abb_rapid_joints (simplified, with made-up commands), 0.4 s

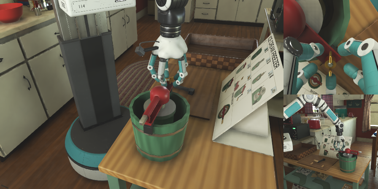R joints -7 47 91 0 43 -114, 644 72 213, 0 0 -100, -51 86 0, 44, tips 0 -30 146, 29 -9 146, 18 24 146, -17 25 147, -29 -10 147. Torso joints 799. Camera 1132 -288 572, -73 38 -57, 49 87 -4
MoveAbsJ [-6.9,46.5,90.6,0.1,42.9,-113.9], v10, fine, tool0;
g_MoveTo 44.2;
Set_thumb [0.0,-30.3,146.3];
Set_index [28.9,-8.9,146.1];
Set_middle [17.5,24.3,146.4];
Set_ring [-17.3,24.6,146.7];
Set_little [-28.7,-9.6,146.6];
Set_torso [798.9];

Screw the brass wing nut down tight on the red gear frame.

MoveAbsJ [-6.9,46.4,90.9,-0.1,42.4,-159.6], v10, fine, tool0;
g_MoveTo 34.6;
Set_thumb [0.0,-26.8,146.3];
Set_index [24.9,-7.9,146.1];
Set_middle [15.0,20.8,146.4];
Set_ring [-14.3,19.6,146.7];
Set_little [-23.7,-7.6,146.6];
